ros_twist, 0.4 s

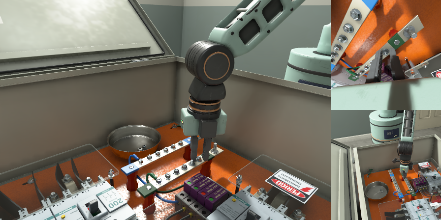R 694 -59 691, 0 0 -100, -83 55 0, 16. Camera 1042 218 1005, -61 -69 -39, -76 65 2

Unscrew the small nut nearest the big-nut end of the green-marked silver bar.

twist: {linear: {x: 0.000, y: -0.001, z: -0.001}, angular: {x: -0.01, y: 0.01, z: 0.73}}
gripper: {position: 0.005}
